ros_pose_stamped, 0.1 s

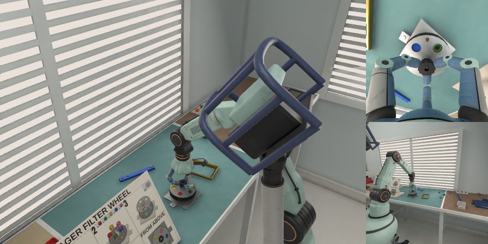R 427 19 66, -1 0 -100, -25 97 0, 28, tips 0 -23 132, 19 11 133, -18 11 132. Base. Camera -260 769 1017, 57 -62 -53, -73 -68 1
pose: {position: {x: 0.4267, y: 0.0192, z: 0.0656}, orientation: {x: 0.126, y: -0.992, z: -0.001, w: 0.005}}
gripper: {position: 0.0276}
thumb: {thumb_x: 0.0000, thumb_y: -0.0226, thumb_z: 0.1317}
index: {index_x: 0.0190, index_y: 0.0114, index_z: 0.1326}
middle: {middle_x: -0.0177, middle_y: 0.0106, middle_z: 0.1317}
base: {forward: 0.0000, left: 0.0000, turn_left: 0.000}

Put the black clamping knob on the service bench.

pose: {position: {x: 0.4276, y: 0.0188, z: 0.0673}, orientation: {x: 0.363, y: -0.932, z: -0.003, w: 0.002}}
gripper: {position: 0.0128}
thumb: {thumb_x: 0.0000, thumb_y: -0.0184, thumb_z: 0.1289}
index: {index_x: 0.0100, index_y: 0.0053, index_z: 0.1273}
middle: {middle_x: -0.0103, middle_y: 0.0065, middle_z: 0.1276}
base: {forward: 0.0001, left: -0.0001, turn_left: 0.000}
